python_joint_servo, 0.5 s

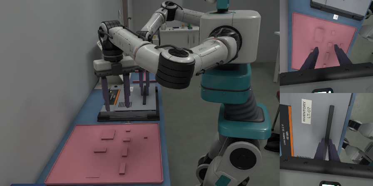R joints 106 6 -110 95 -74 71 -23, 400 27 58, 0 0 -100, -96 -29 0, 13. L joints 86 75 -72 113 95 -103 -13, 388 368 137, -1 0 -100, -78 -62 1, 60. Torso joints 354. Base. Camera 19 1152 503, 32 -88 -35, -94 -32 -4
right.servo_j([1.855, 0.100, -1.918, 1.657, -1.299, 1.246, -0.401])
right.gripper.move(0.013)
left.servo_j([1.495, 1.309, -1.261, 1.980, 1.654, -1.799, -0.221])
left.gripper.move(0.060)
torso.move(0.354)
base.move(0.000, 0.000, 0.000)

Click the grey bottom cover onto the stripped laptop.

right.servo_j([1.844, 0.097, -1.928, 1.656, -1.313, 1.235, -0.397])
right.gripper.move(0.000)
left.servo_j([1.495, 1.308, -1.261, 1.979, 1.654, -1.798, -0.222])
